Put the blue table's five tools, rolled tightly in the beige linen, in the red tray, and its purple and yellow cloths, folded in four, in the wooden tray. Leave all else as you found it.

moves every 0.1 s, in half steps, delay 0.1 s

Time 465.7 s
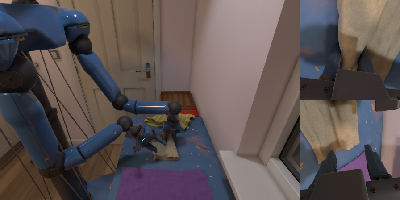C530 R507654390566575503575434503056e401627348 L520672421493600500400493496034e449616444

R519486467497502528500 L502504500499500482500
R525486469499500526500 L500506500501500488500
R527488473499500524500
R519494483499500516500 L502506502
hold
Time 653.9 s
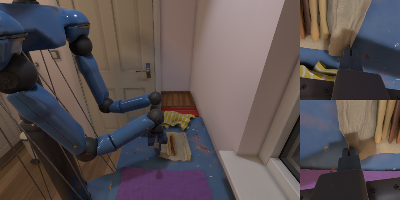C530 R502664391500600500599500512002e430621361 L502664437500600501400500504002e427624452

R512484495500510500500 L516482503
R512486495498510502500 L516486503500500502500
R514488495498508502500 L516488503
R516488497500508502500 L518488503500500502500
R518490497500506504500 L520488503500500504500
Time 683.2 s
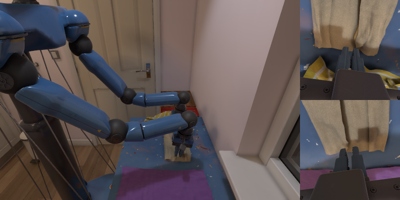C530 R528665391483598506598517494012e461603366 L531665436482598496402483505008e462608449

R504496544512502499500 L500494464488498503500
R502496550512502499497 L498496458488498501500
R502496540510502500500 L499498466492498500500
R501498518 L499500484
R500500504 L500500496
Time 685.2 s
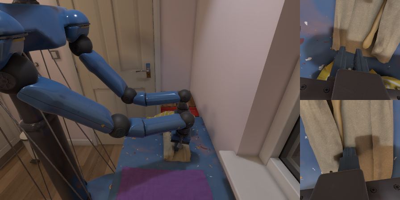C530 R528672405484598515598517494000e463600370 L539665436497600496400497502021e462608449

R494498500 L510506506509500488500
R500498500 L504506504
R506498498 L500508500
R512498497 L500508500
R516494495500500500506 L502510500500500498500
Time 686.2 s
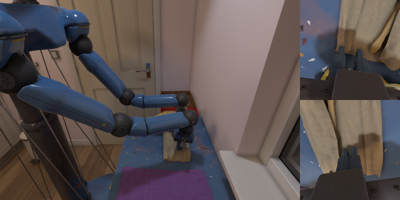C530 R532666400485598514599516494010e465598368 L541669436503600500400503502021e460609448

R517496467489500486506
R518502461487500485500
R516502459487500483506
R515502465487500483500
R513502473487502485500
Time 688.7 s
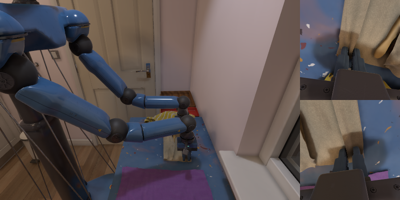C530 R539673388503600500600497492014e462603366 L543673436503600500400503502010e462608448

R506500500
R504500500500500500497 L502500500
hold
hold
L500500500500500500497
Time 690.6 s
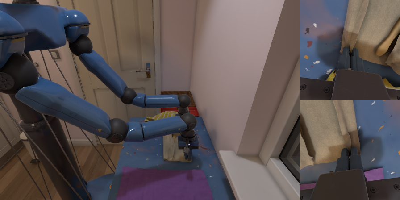C530 R541668388507600500599493492006e461603366 L544668436506600500400506502006e462608448

R500486500 L502484500
hold
R500500500
hold
R500498500 L500498500
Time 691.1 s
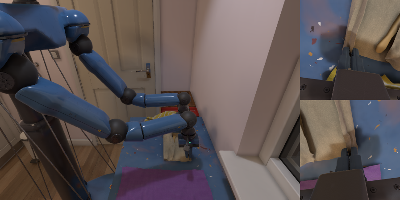C530 R542667388507600500599493492006e461603366 L545667436506600500400506502006e462608448

R500488500500498498500 L500490500500500496500
R500480500500498494500 L498480500500500494500
R498478500500498494500 L498478502500500494500
R498476500500498494500 L498480502502500494500
R500476500500500494500 L498480500502500494500
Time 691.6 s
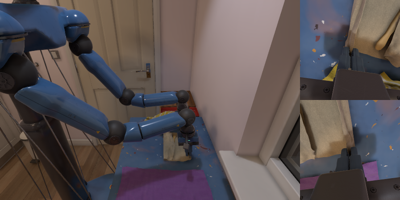C530 R541662388511599500599489494006e458605365 L545662436511599500401511502006e459610448

R498478500500500494500 L496480500500500496500
R496478500 L494480500500500496500
R492478500498498496500 L490480500500500496500
R486478501 L486478501500500496500
R482478501500500496500 L482478501500502496500
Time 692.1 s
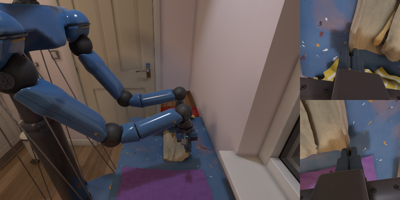C530 R540656388515599499599485495006e455608365 L542657436516599500401516502006e455612449

R480478501 L480480501
R476482499500500498500 L480482499500500498500
R478482501500500496500 L480486499500500496500
R478486501 L482486501
R480486501500500498500 L482488501500502498500
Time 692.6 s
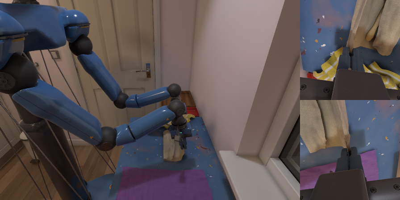C530 R534651388519598499598481494006e449612364 L537652436519598500402519503006e450616449

R480488501500500498500 L482490501
R478490501 L482492501500500498500
R478492501500500498500 L484492501
R478492501 L484492501
R480492501500500498500 L482494501500500498500
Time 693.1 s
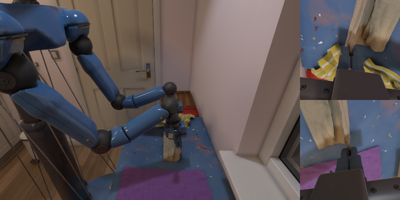C530 R528648389521598499598479495006e444615364 L532650436520598500402520504006e446618450

R480494501 L482496501
R482494501500500498500 L484494501
R484496501 L486494501500500498500
R486498501500500498500 L486496501
R488498501 L488496501
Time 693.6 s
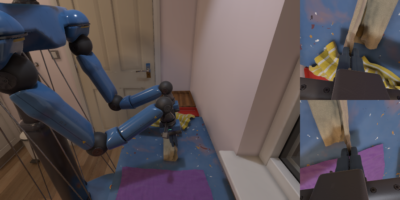C530 R523647389523597499597477494006e440617363 L528648436522598499403522504006e441620450

R488498501 L488498501
R488498501 L488498501500500498500
R488498501 L488498501
R490498500500500498500 L490496500
R492498500 L490498500
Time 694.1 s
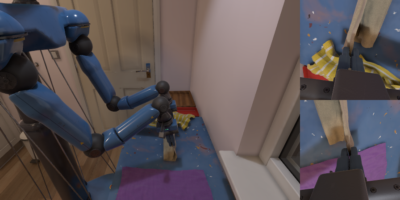C530 R520646389524597499597476495006e437619362 L525648437523597499403523504006e439621451

L490500500500500498500
L492500500
L496498500
hold
hold
R498496498500500498500 L498496500
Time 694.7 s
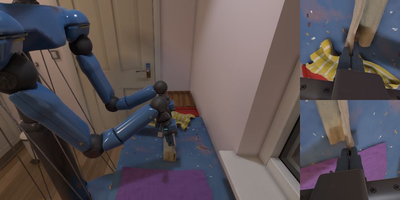C530 R520646389524597499597476495006e436619362 L523648437524597499403524504006e437621451

R496492498 L496492500500500498500
R494492500500500498500 L494490500
R494492500 L494490500500500498500
R494492500498502498500 L494492500500500498500
R496492500 L494492500500500498500
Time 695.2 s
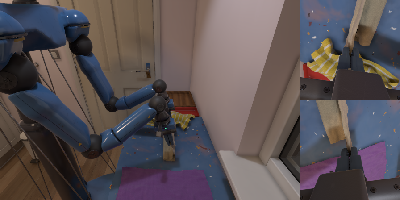C530 R518645389526597499597474494006e435619362 L522645437525597499403525504006e436622451

R496492500500500498500 L494492500500500498500
R496492500 L494492500500500498500
R496496500500500498500
hold
hold
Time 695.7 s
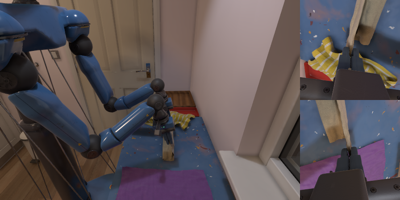C530 R517643389527596498596473494006e434620362 L521644437527596499404527504006e434622451

hold
hold
hold
hold
hold
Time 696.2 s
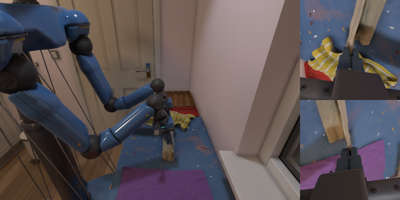C530 R517643389527596498596473494006e434620362 L521644437527596499404527504006e435622451

hold
hold
hold
hold
R490500500 L490500500500500498500
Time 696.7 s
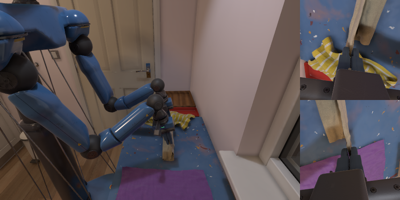C530 R517643389527596498596473494006e434620362 L521644437527596499404527504006e435622451

R482502501500500498500 L480502501
R478504501 L478504501500500498500
R478504501500500498500 L478504501500500498500
R480508499500500498500 L480506501500500498500
R480510501500500496500 L482508501500500498500
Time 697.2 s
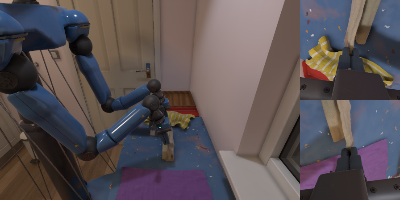C530 R512644389529596498596471494006e429622361 L516645437529596499404529504006e428624452

R480510501 L484508501500500498500
R480510501500500498500 L482508501500500498500
R480512501 L482510501500500498500
R480516501500500498500 L484512501500500498500
R480518501 L486512501
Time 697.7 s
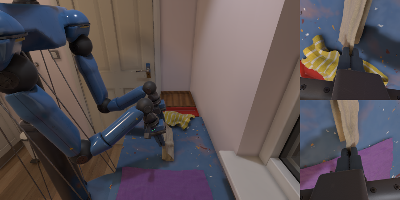C530 R506648390532595498595468494006e422624358 L511648437531595499405531504006e422625453

R480520501500500498500 L484514501500500498500
R482524501 L484516501
R482524499500500498500 L484518501500500498500
R484524499500500496500 L486518501
R488522501 L488518501500500498500
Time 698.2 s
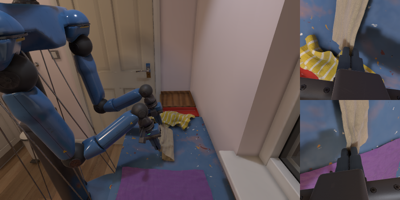C530 R502654390533594498594467494006e415625355 L507652437532595499405532504006e415626455

R488522501 L490518500
R490522500 L490520500500500498500
R490522500 L490520500
R490522500 L490520500
R492522500 L490522500
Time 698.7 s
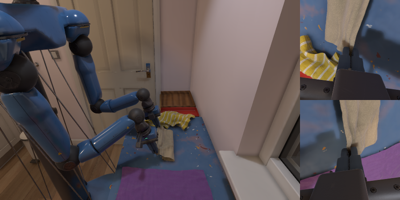C530 R499660390534594498594466494006e411626353 L504658437534594499406534504006e410627456

R494520500 L490522500
R496520500 L492520502
R496518500 L494520502
R498516500 L496520500
R500516500 L496520500
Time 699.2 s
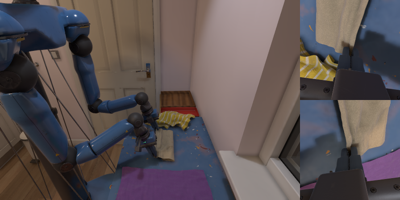C530 R498666390534594498594466494006e409626353 L502664438534594499406534504006e406627457

R500516500 L498518500
R500514500 L500516500
R500514500 L500514500
R502512500 L500514500
L502514500
